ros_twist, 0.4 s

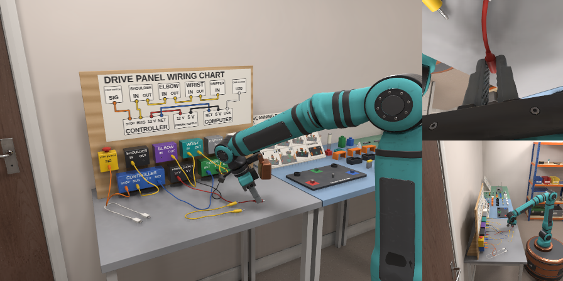R 512 192 37, -11 -46 -88, 98 -22 -1, 11. Camera -416 562 517, 95 -20 -24, -22 -98 -4

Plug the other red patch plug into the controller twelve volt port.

twist: {linear: {x: 0.021, y: -0.015, z: -0.047}, angular: {x: 0.00, y: 0.00, z: 0.34}}
gripper: {position: 0.000}
